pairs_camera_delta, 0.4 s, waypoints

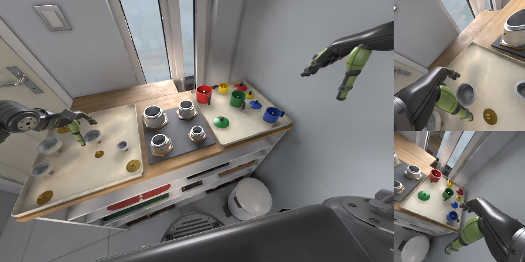R 335 -129 350, 0 64 77, -20 -75 62, 96, tips 15 -12 123, 21 106 124, 4 106 125, -13 107 122, -28 104 102. L -450 4 542, 1 63 78, 15 77 -62, 96, tips 15 9 124, 24 -103 125, 7 -103 125, -10 -40 66, -21 -39 59. Base. Camera 501, 0 -64 -77

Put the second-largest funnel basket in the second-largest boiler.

R: position x=+0 y=+0 z=+0 | L: position x=+0 y=+15 z=+18 grip=-34 thumb thumb_x=+0 thumb_y=-20 thumb_z=+1 index index_x=+0 index_y=+20 index_z=+1 middle middle_x=+0 middle_y=+20 middle_z=+0 ring ring_x=+0 ring_y=+0 ring_z=+0 little little_x=+0 little_y=+0 little_z=+0 | base forward=+0 left=+0 turn_left=+0.0
